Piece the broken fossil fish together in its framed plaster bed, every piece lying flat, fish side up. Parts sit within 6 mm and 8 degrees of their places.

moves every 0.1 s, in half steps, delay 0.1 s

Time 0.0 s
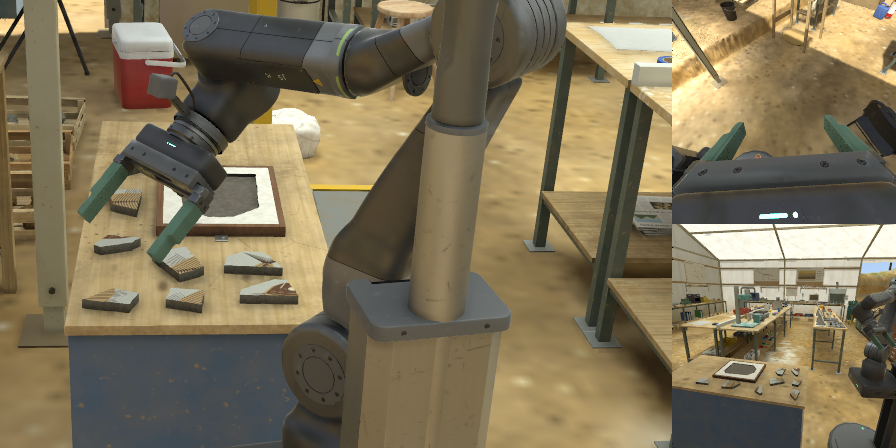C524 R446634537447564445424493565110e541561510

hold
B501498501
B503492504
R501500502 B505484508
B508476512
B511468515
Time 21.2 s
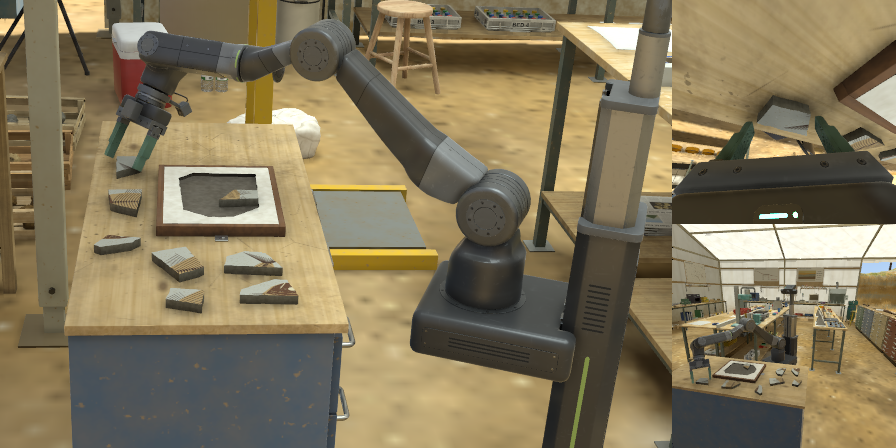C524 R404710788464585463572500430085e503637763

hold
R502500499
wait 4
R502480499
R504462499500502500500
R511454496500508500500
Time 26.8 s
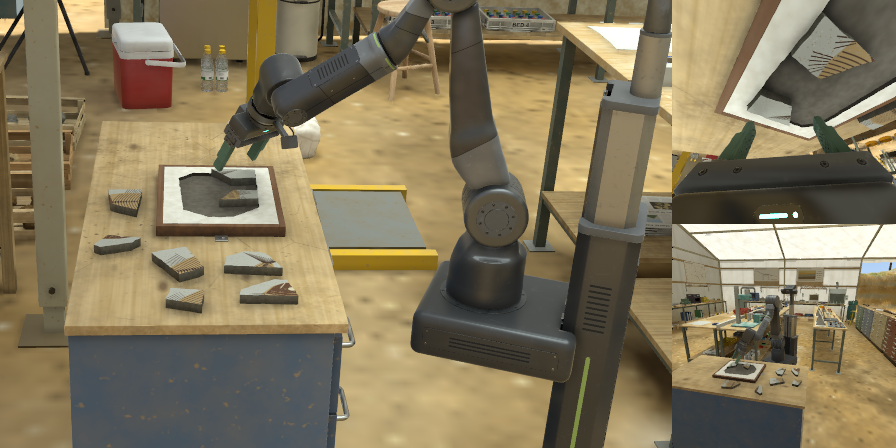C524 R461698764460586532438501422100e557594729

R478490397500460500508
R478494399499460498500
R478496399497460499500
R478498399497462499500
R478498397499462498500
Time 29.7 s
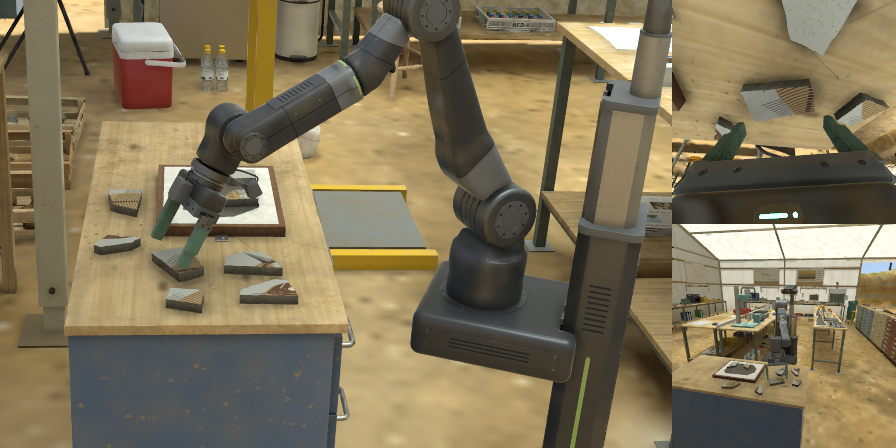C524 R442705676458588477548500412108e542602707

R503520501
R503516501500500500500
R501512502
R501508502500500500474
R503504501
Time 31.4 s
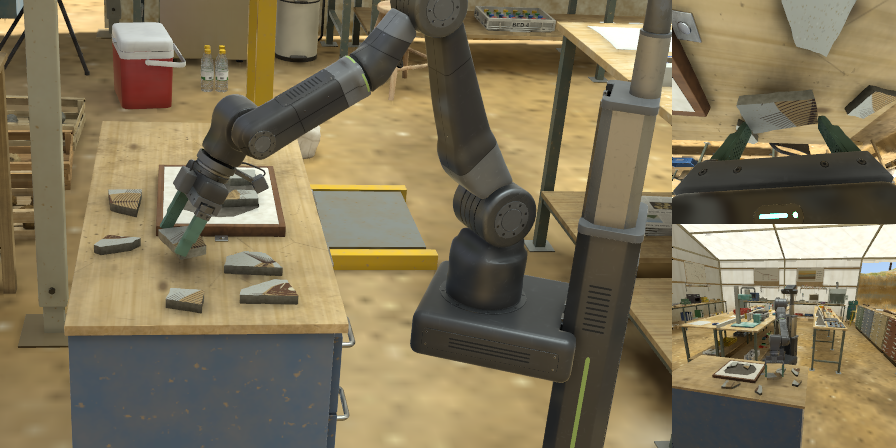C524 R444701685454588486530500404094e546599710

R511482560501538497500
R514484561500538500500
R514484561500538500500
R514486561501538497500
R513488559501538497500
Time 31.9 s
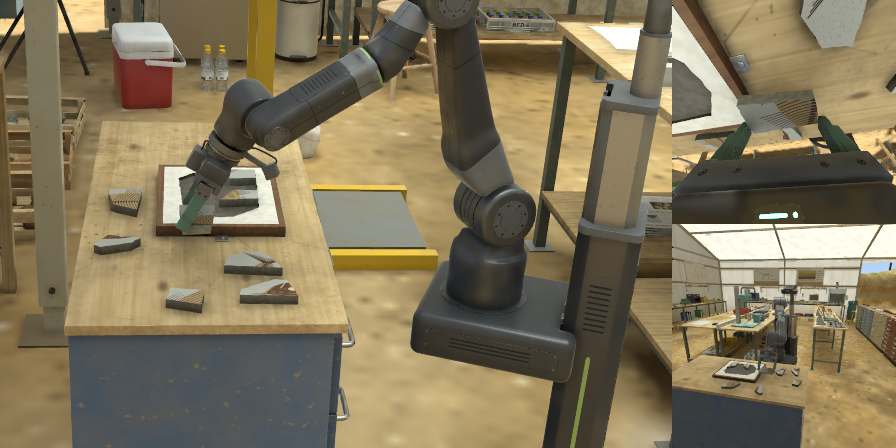C524 R447697701454589503494500400094e551597714

R513490559499536498500
R513490559499536498500
R515490559499538498500
R515492559500538500500
R515494559500538500500
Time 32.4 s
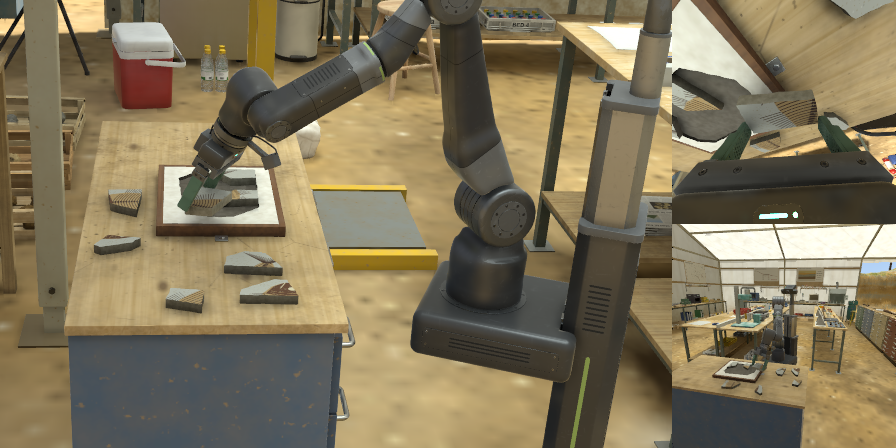C524 R450695717459589518460500409094e552596717

R515496559499536498500
R515496559499536498500
R515496559499538498500
R517498558499538498500
R517498558499536498500
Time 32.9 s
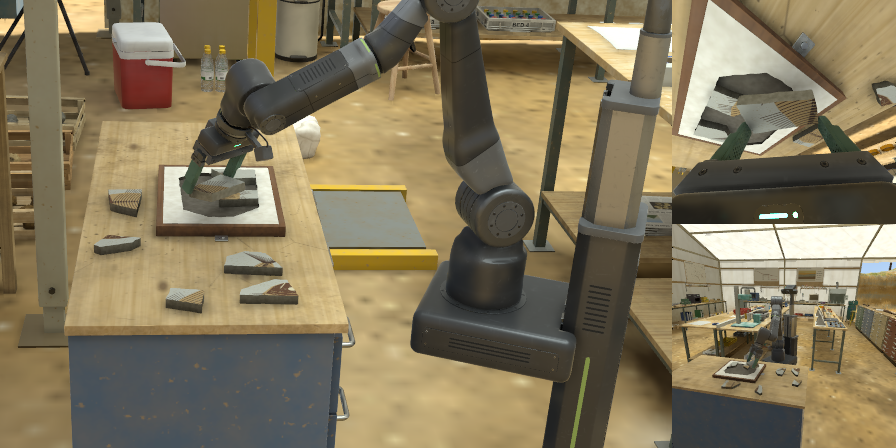C524 R454695733469590530430500428094e551596720

R517500558499536498500
R516502556499538498500
R516502556500538500500
R516502556500538500500
R516504556498538501500
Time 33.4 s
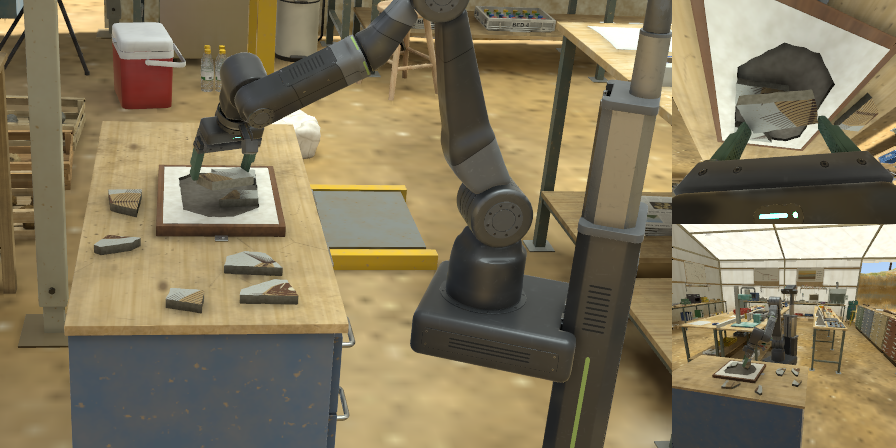C524 R458696749482591538409500458094e548597723

R516506556497536499500
R517506553497536499500
R516508550500534500500
R512514540500528500500
R509518529500518500500
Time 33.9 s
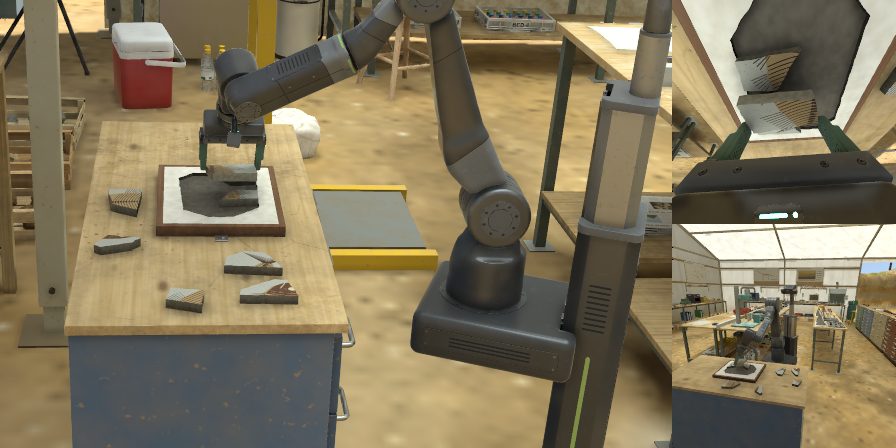C524 R461699762495591540401500489094e542599727

R508510514500510500500
hold
hold
hold
hold
R502498499
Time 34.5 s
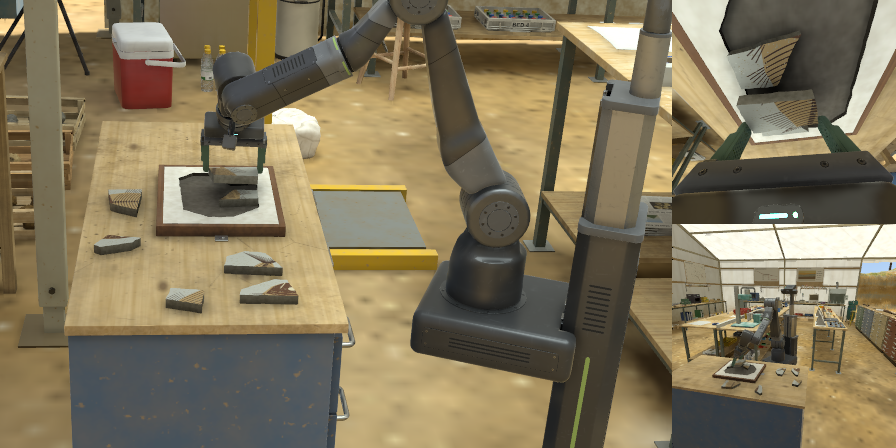C524 R462701764497591541400500493094e541600728

hold
R501498497
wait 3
R503502501
R503508503498498501500
R504512505
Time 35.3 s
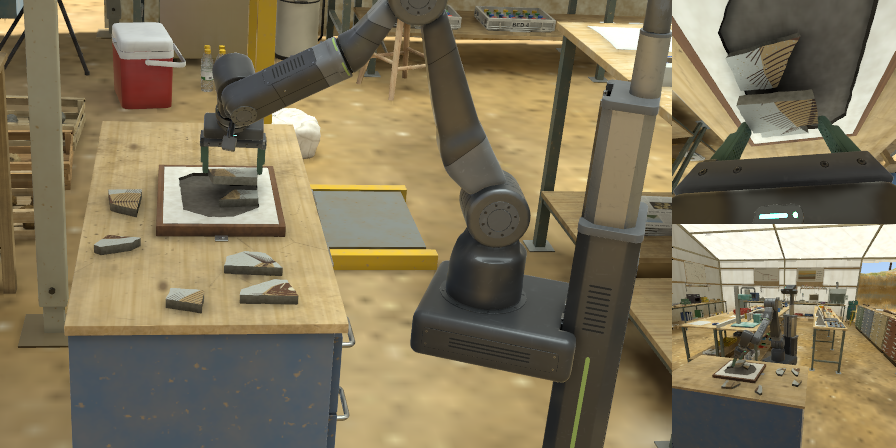C524 R462702764497592540400500492094e541600728

R502512506500500500500
R501510502506500500500
R501508497513500501500
R503510497513500501500
R503514497509500501510
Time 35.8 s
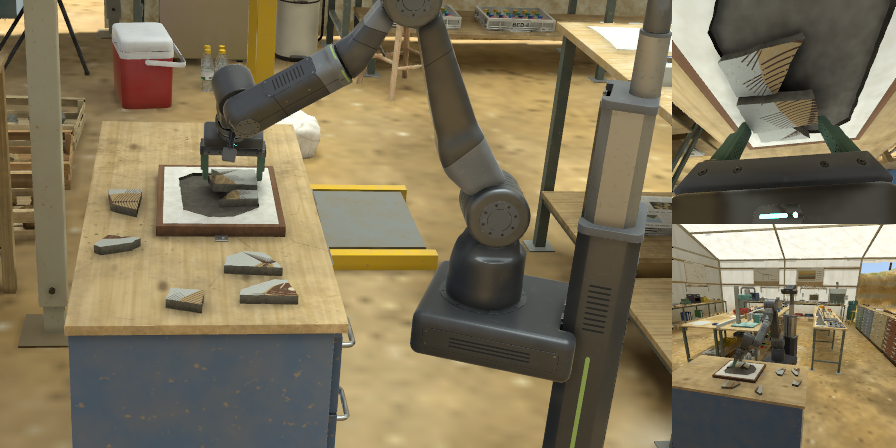C524 R462706765496588546400500492094e538601727

R502510499504498500506
R502502499
hold
hold
hold
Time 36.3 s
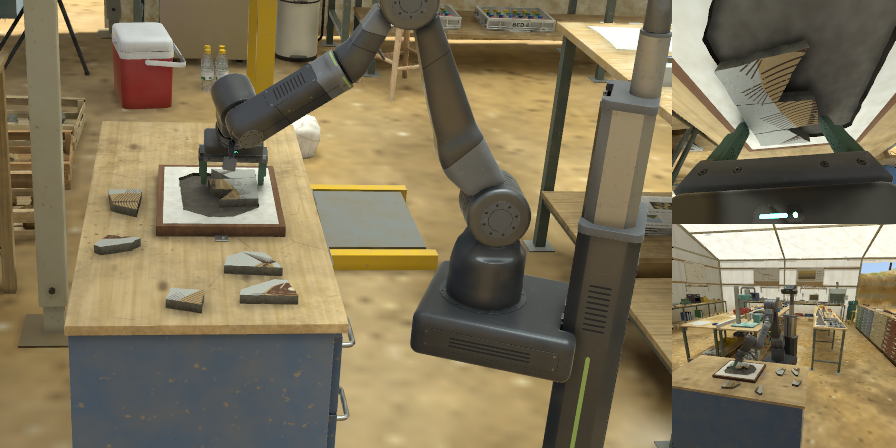C524 R462707764496588548400500491100e537602726

hold
R503480501
R504462499500500500493
R506460487500494500500
R506470472500484500494
R507478454500474500500
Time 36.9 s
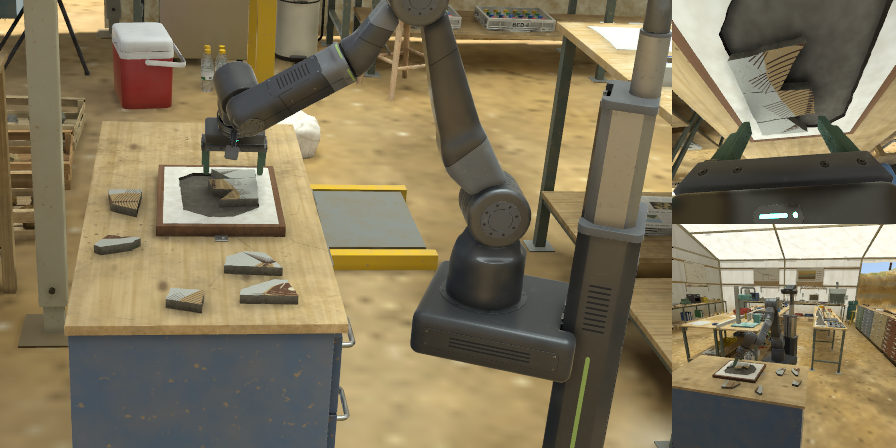C524 R462700761493588548401500486087e543599725

R510482440498466501493
R511486435498464501500
R511490435500464500493
R511492435500464500500
R511494435498464501500
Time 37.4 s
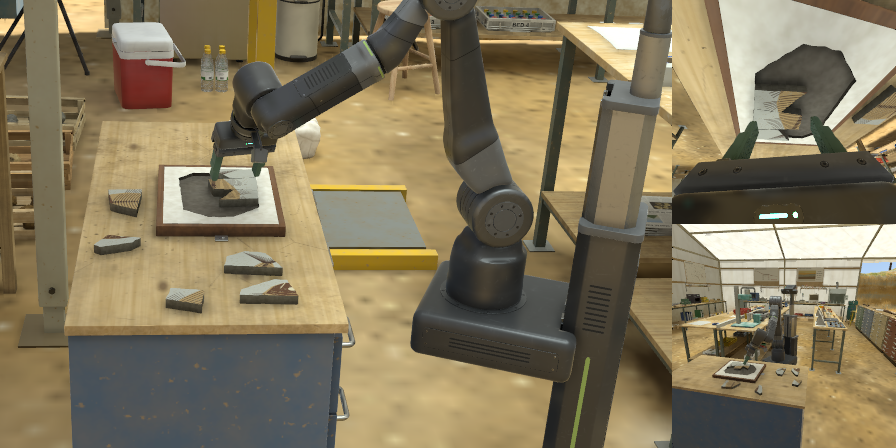C524 R465697744478588543411500454073e554595722

R511494435497464499500
R510496433497464499500
R510498433500464500500
R512500433500464500500
R512502433497462499500
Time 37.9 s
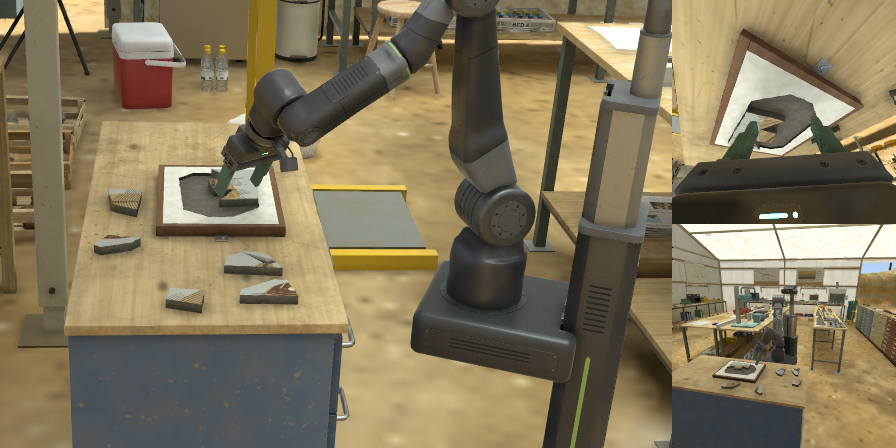C524 R467696725465588533432500427073e562593720

R511504435497462499500
R511506435499464498500
R512506433500464500500
R512508433498464501500
R512510435497464499500
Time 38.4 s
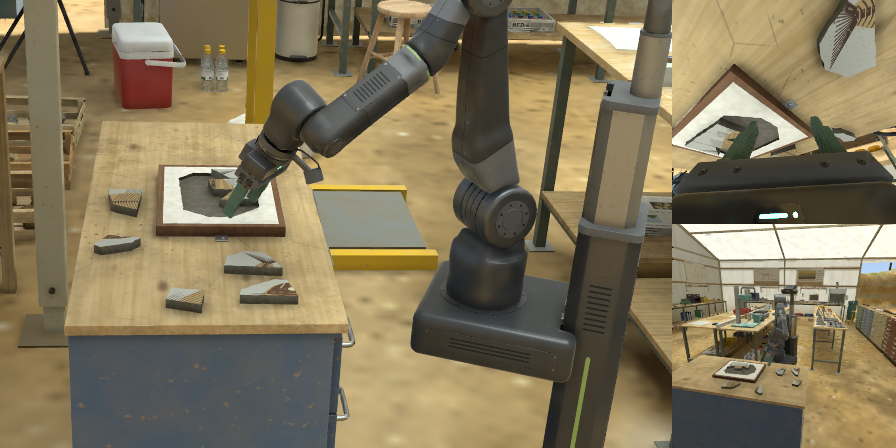C524 R470698707457588518461500408073e566592718

R512512433499464498500
R512512433499464498500
R512514435499464498500
R512516439498466501500
R510522451498472501500
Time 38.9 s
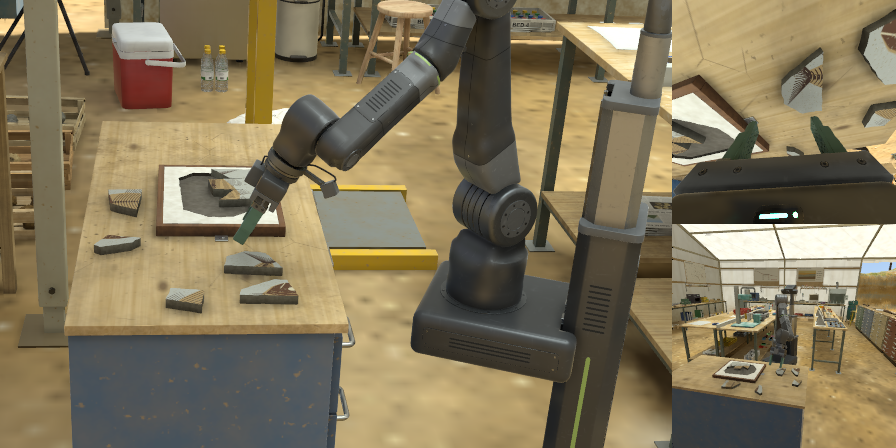C524 R473702689454589503494500400073e566593715

R508524467499480498500
R504516483
R503504497
hold
hold
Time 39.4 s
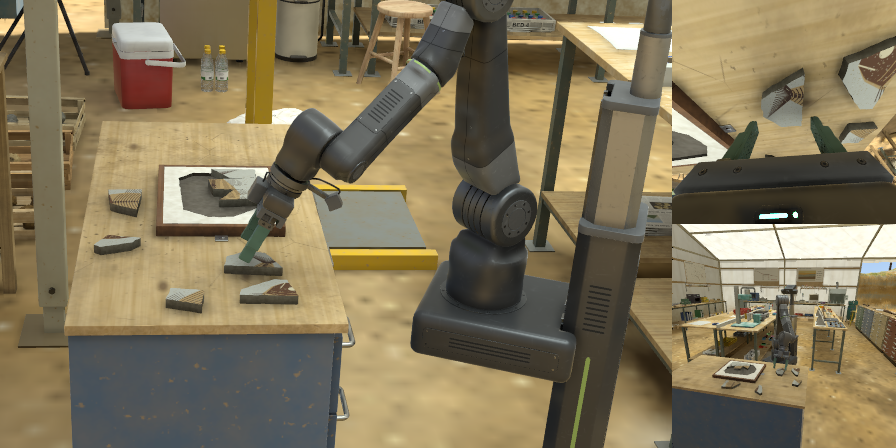C524 R474705684455589499503500400073e564593713

hold
hold
R499498503
hold
hold
R501500504
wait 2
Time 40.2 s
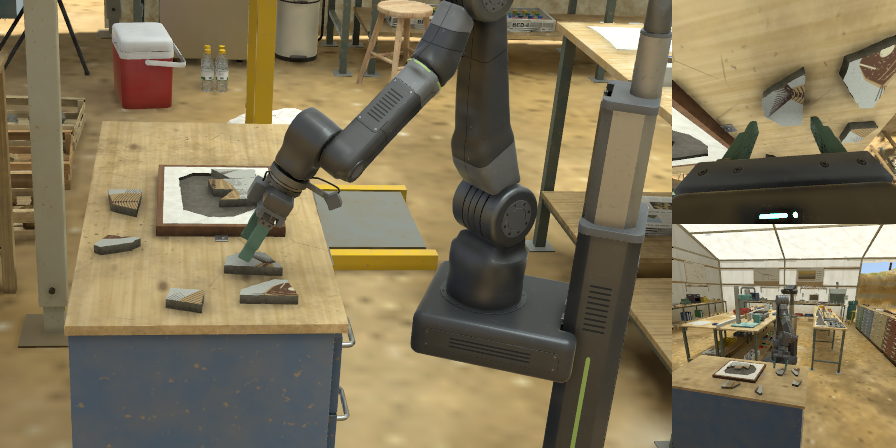C524 R474705684455589499503500400073e564593713

R500508500
R500516500
R501520502501498502500
R501518502
R503514501
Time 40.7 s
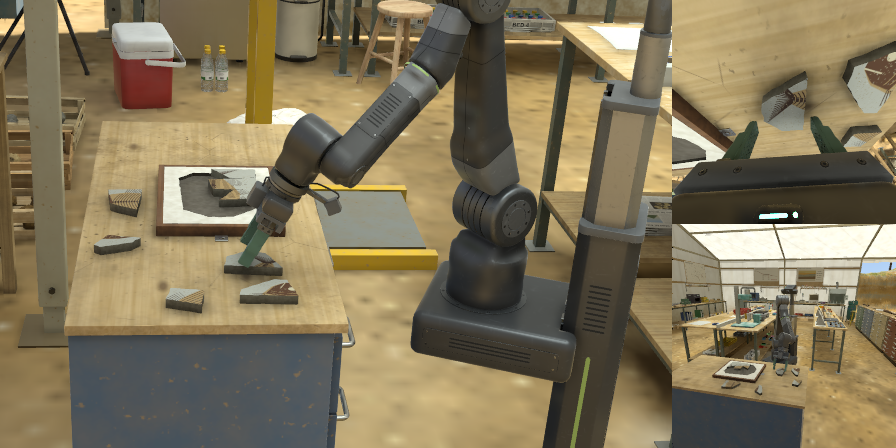C524 R474709684454589499503500400073e562594711

R503508501500500500474
R501504502
R501502502
hold
hold
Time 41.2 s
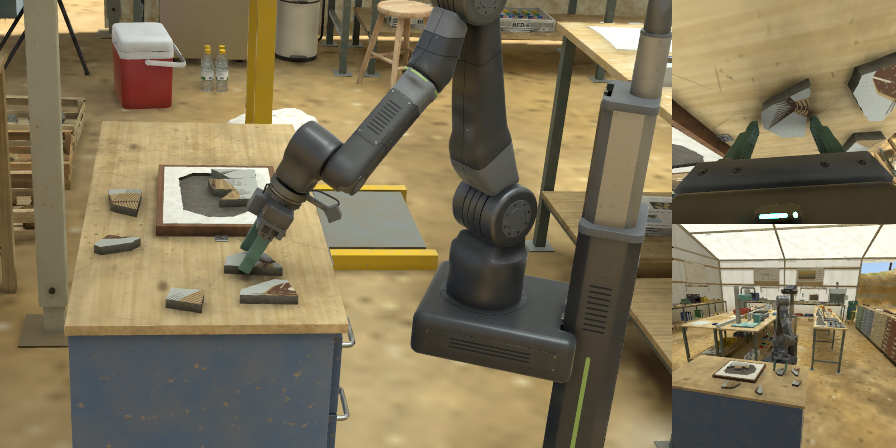C524 R474711684454589499504500400058e561594711

R500500500
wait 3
R501480502
R500462504
R494454522
R486460545500498500500
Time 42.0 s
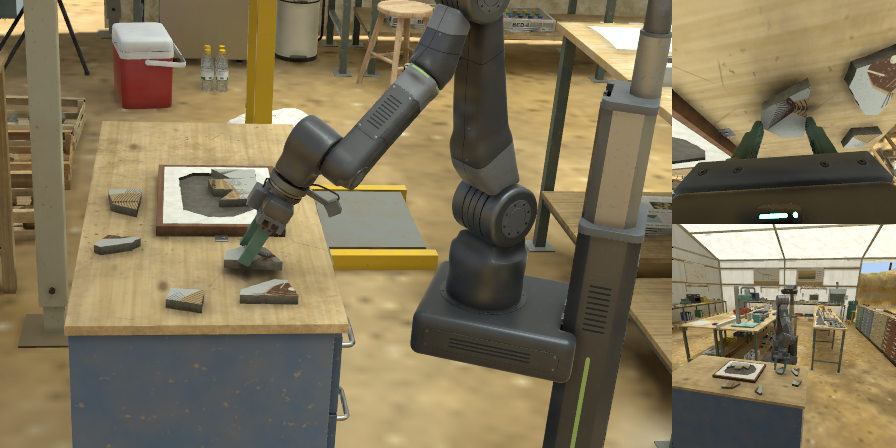C524 R473706685454589499504500400058e564593714

R475466571502494499500
R468472593504494499500
R465474600504494499500
R465480600506494498500
R464484599506494500500
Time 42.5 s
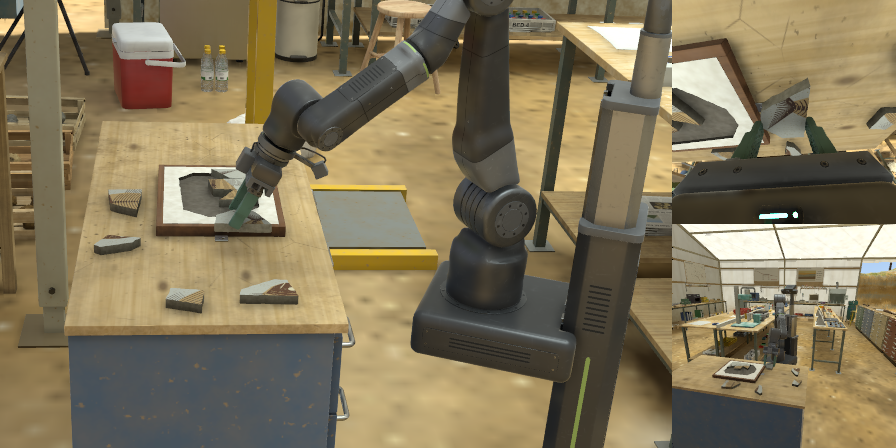C524 R465698707455589498509502400058e565592721

R464486599504494500500
R465488600504494499500
R465492600506494498500
R465496600506494500500
R464498599504494500500
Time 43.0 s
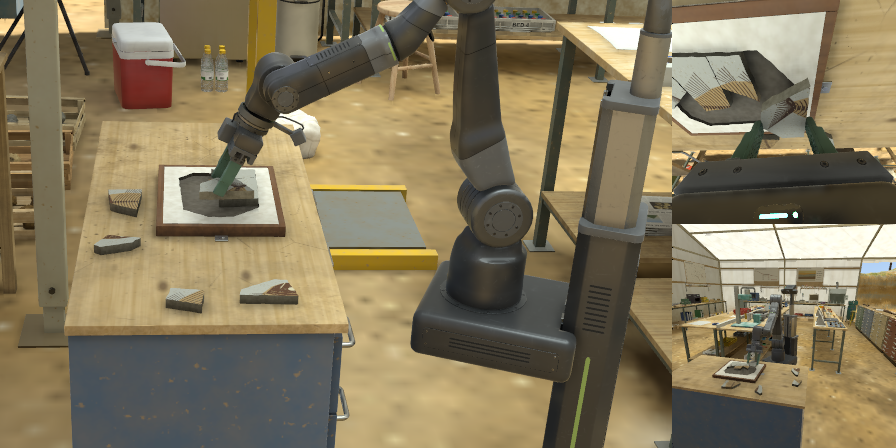C524 R456695734457590499516506401058e558594727

R465502600504494500500
R466504598504492500500
R467508595504492500500
R468510591504494500500
R475518573504496500500
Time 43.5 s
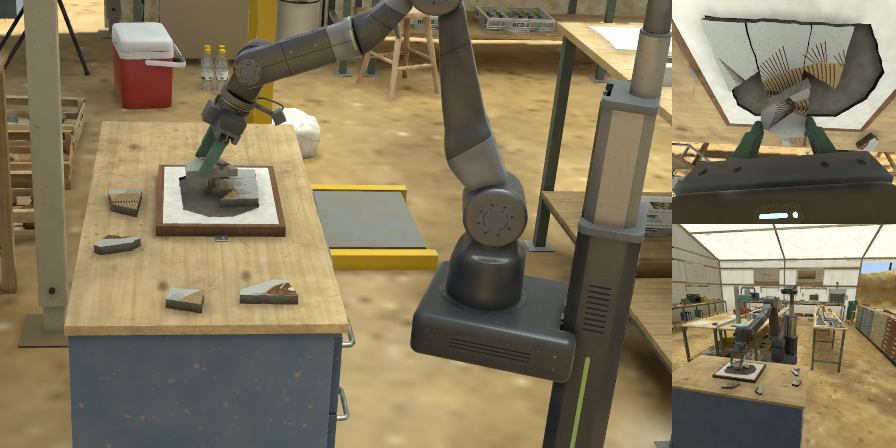C524 R446697760457590499522509403058e545598735

R483524550
R493516525502498499500
hold
hold
hold
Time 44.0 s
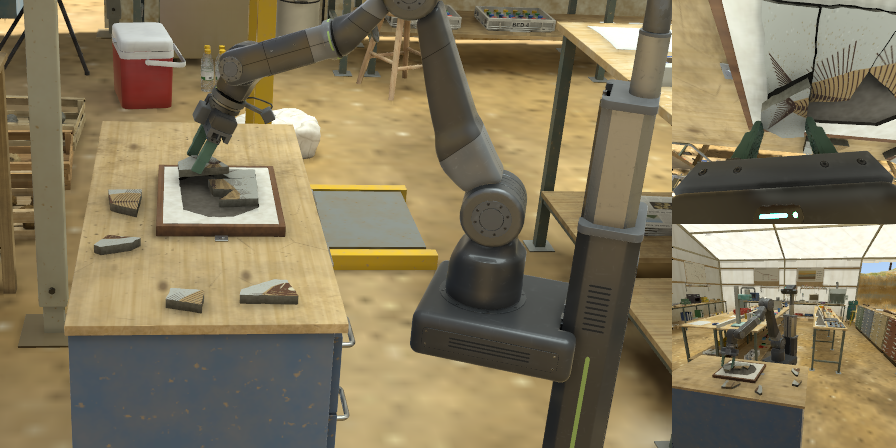C524 R442701770457590499525511404058e541600738

R502498499
hold
hold
R503498497
hold
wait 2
